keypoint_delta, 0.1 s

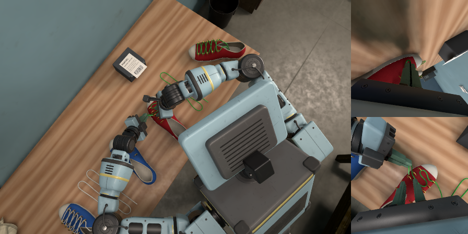R -68 1057 225, -33 94 -9, -16 4 99, 20. L -132 1117 214, 31 67 67, -38 -56 74, 2. Base. Camera 1175, 1 98 19, 100 -1 0

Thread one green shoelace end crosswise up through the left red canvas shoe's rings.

R504504501493496498493497498 L513496500491508496488503503 B500500500
